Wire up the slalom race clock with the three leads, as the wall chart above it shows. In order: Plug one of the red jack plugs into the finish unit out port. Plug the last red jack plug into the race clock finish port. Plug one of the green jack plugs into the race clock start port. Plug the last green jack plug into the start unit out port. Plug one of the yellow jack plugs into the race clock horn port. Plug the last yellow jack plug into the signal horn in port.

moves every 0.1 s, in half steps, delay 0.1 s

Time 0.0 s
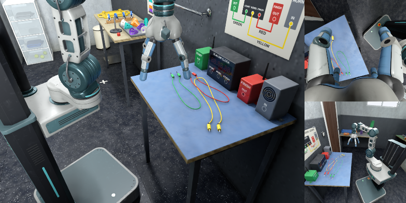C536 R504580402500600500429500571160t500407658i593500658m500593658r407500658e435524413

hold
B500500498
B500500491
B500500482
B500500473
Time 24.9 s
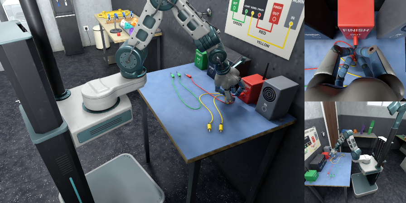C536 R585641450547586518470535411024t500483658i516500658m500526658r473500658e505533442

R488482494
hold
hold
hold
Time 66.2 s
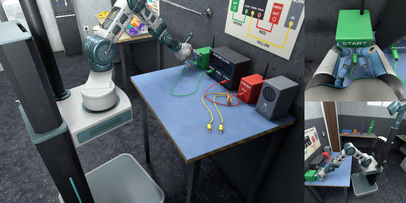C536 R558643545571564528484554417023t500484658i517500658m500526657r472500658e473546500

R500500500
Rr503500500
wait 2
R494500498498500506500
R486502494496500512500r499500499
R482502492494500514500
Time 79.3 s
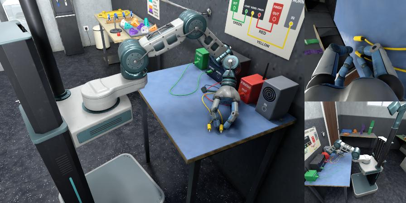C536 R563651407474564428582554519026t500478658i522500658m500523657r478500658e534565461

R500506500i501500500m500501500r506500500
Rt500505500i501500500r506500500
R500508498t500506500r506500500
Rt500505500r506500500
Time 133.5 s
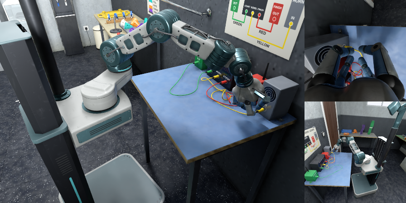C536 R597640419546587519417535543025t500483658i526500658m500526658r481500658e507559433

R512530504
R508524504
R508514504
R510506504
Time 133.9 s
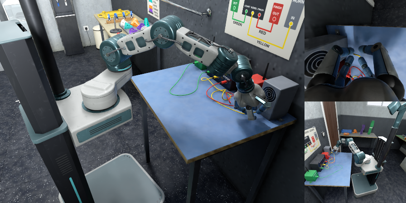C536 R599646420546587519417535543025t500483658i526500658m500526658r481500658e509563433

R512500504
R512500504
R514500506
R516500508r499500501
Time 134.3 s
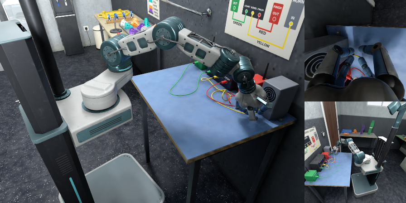C536 R601646421546587519417535543023t500484658i526500658m500526658r482500657e511564433

R520500510t500498501r498500501
R522500510
R522502512t500498501r499500501
R506508502t500501500r501500500
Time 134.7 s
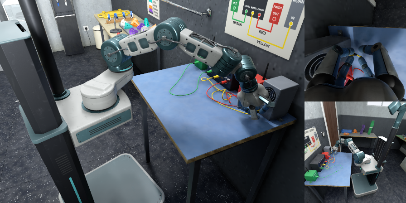C536 R604646422546587519417535543025t500482658i526500658m500527658r481500658e513565433

R502502500
R502500502
R502498500
R502496500
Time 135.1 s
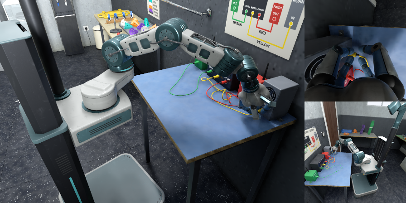C536 R604646422546587519417535543025t500483659i526500658m500527658r481500658e513565433

R502498500
R502502500
hold
hold
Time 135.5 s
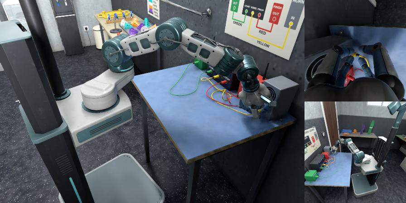C536 R605646422546587519417535543024t500483659i526500658m500527658r481500658e513565433

R492502496
R484502492
R478498490
R478492492
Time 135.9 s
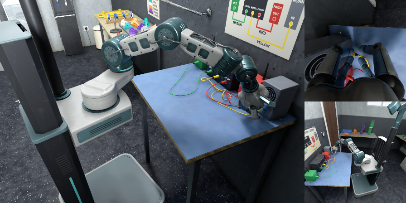C536 R603646422547586519417535543024t500483659i526500658m500526658r480500658e512564433

R476474492
R472458490
R472456488
R480464492
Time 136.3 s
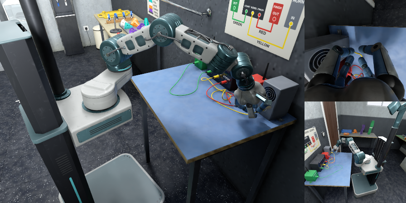C536 R597640419547586519417535543024t500484658i526500658m500526658r482500658e505558433

R490480496
R496494498
hold
hold
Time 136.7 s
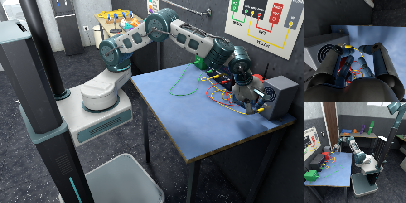C536 R595636418546587519417535543024t500484658i526500658m500526658r482500658e504557433

R508514504
R514528506
R518536508
R516534508
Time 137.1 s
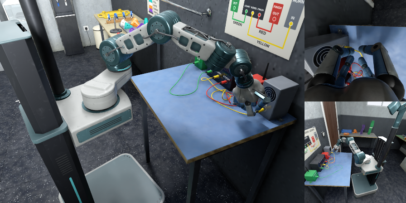C536 R597640419546587519417535543024t500484658i526500658m500526658r482500658e506559433

R512530506
R506524502
R506514502
R510506504
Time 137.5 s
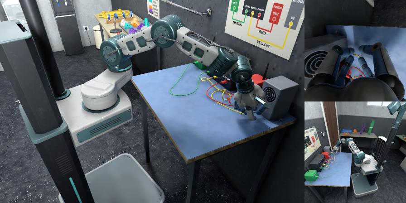C536 R599646420546587519417535543024t500484658i526500658m500526658r482500658e509562432

R512502504
R512500504
R514498506
R516498508r499500501
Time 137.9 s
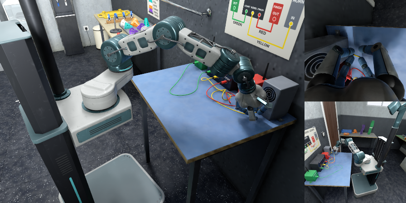C536 R601647421546587519417535543022t500485658i526500658m500526658r483500657e511563432

R520500510t500498501r498500501
R522500512r497500502
R524502512t500499501r499500501
R524502514
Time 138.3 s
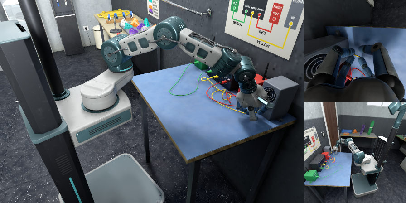C536 R601647421545587519417534543022t500485658i526500658m500526658r484500657e512564432

hold
R522498514
R522496514
R524494514
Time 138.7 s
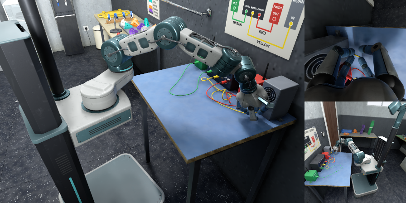C536 R601646421545587519416534543022t500485658i526500658m500526658r484500657e512564432

R524496514
R522500514
hold
hold
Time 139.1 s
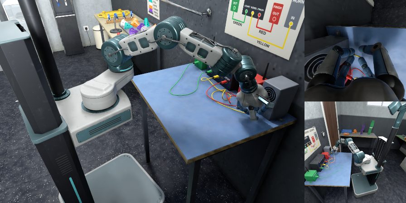C536 R602646421545587519416534543022t500485658i526500658m500526658r484500657e512564432

R514500512
R506500508
R498496504
R492490500
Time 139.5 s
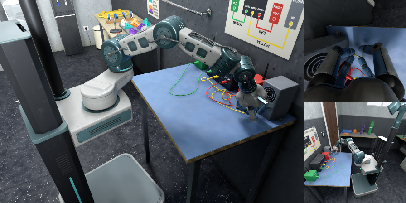C536 R601646421546587519417535543022t500485658i526500658m500526658r483500657e511563433

R482476492
R472460488
R472456488e468480502
R478464492e476484502
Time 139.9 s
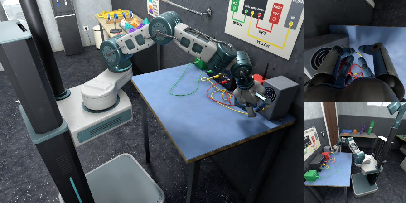C536 R597640419547586519417536543023t500484659i526500658m500526658r483500658e507559433

R488480496
hold
hold
hold
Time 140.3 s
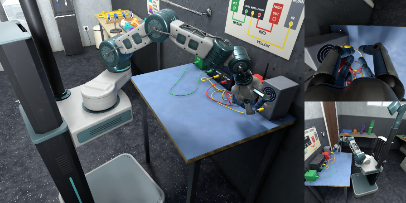C536 R595636418546587519417535543023t500484659i526500658m500526658r483500658e504557433

R508514504t500492499i497500500m500497500r494500500
R514530508t500489499i500500499m500500499r491500500
R516536510
R514532508i501500500m500501500
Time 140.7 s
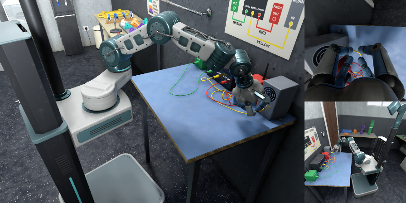C536 R597641419546587519417535543031t500475658i526500657m500526657r476500658e506560433

R510526506
R506520504
R504518502
R504516502
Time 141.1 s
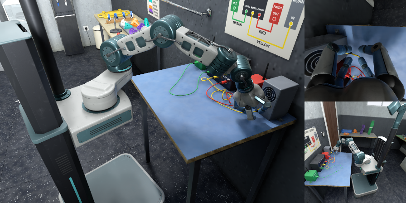C536 R598646420546587519417535543034t500473658i526500658m500526658r474500658e508562433

hold
hold
hold
Rt500511500r506500501
hold
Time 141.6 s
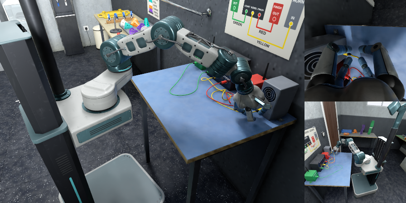C536 R599647420546587519417535543034t500474658i526500658m500526658r474500658e509563433

hold
Rr507500499
hold
hold
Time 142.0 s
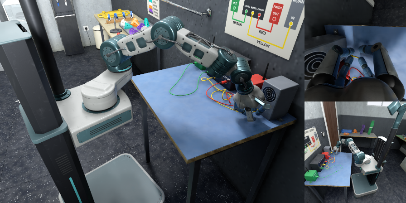C536 R599647421546587519417535543023t500484658i526500658m500526658r481500659e509563433

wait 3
R504500500t500501499
R510500502
R512498504
R514498506r502500499
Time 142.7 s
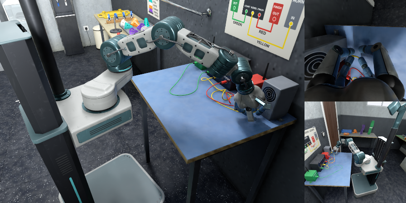C536 R600647421546587519417535543022t500485657i526500658m500526658r483500658e509564433

R514496508t500499501r503500499
R518496510t500498502r503500499
R520496510t500497503r502500499
R524498512t500496503
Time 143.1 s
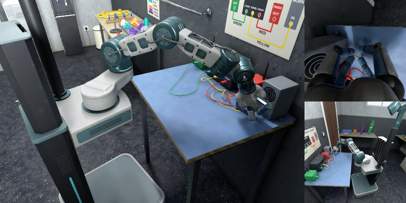C536 R601647421546587519417534543022t500485657i526500658m500526658r485500657e511564433

Rr501500499
hold
hold
hold
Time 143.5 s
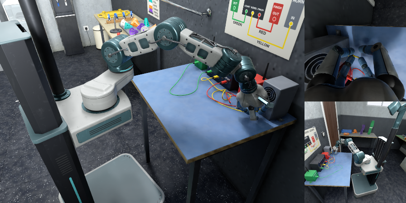C536 R602647422545587519417534543023t500484659i526500658m500526658r485500657e512564433

R508498504t500485499i504500500m500504500r483500501
R498498502t500476498i513500500m500513500r470500500
R492494498t500475498r466500500
R482492490t500484499r479500500
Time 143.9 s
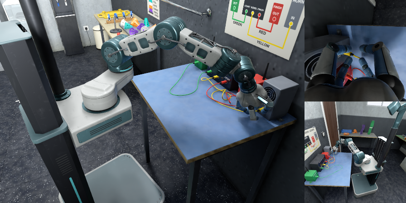C536 R601646422546587519417535543052t500464657i535500658m500535658r462500657e510564433

R476474486t500496500r497500500
R468458486t500501501r505500501
R456438482t500503501
R446428478
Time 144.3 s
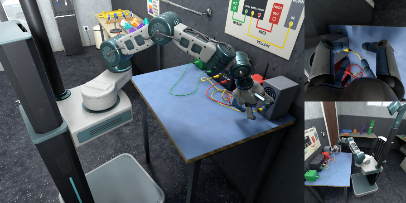C536 R594638419547586519417536543060t500460657i539500658m500539658r459500658e504557433

R438424474r502500500
R434426474
R436430474
R442436476
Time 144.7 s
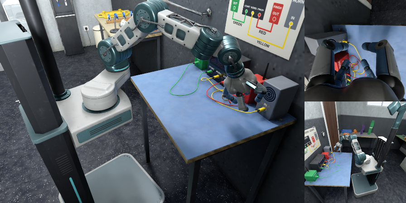C536 R583624414547586519417536543059t500461658i539500658m500539658r461500658e495549433

R456452482
R470466488
R484484494
hold
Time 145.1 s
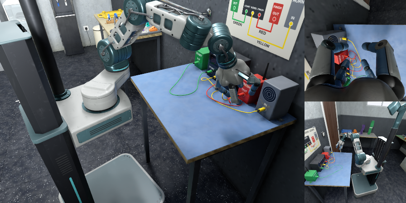C536 R574614410547586519417536543059t500461658i539500658m500539658r461500658e487542434

hold
hold
R500498500
hold
hold
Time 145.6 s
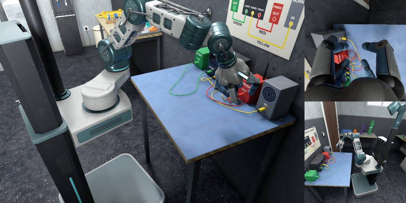C536 R574614410546587519417535543059t500461658i539500658m500539658r461500658e487542433

hold
hold
hold
hold
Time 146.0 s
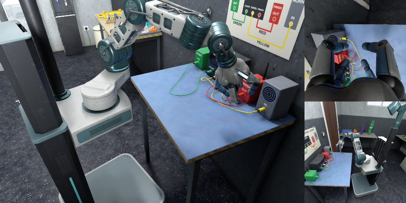C536 R574614410546587519417535543059t500461658i539500658m500539658r461500658e487542433

hold
hold
hold
hold
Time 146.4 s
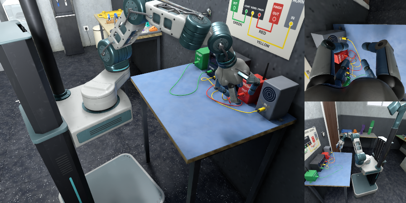C536 R574614410546587519417535543059t500461658i539500658m500539658r461500658e487542433

done
